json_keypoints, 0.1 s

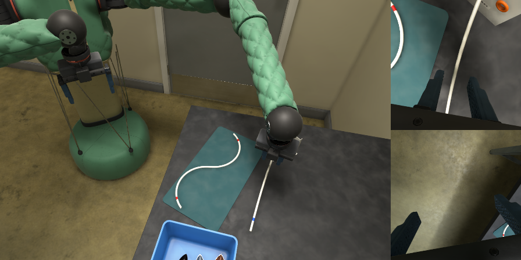R 641 29 256, 0 0 -100, 0 100 0, 110. L 973 488 92, -13 16 -98, 76 65 0, 36. Camera 1338 70 799, -61 26 -75, 40 92 0
{"right": {"points": [640.9, 29.6, 375.6, 640.6, -35.7, 255.7, 640.7, 94.3, 255.4]}, "left": {"points": [989.4, 469.1, 209.8, 994.6, 506.2, 92.4, 952.1, 470.1, 92.3]}}

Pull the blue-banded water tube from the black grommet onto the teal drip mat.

{"right": {"points": [641.1, 29.7, 375.4, 640.9, -35.5, 255.5, 640.9, 94.5, 255.3]}, "left": {"points": [987.0, 473.9, 182.2, 992.3, 511.0, 64.9, 949.8, 474.9, 64.8]}}
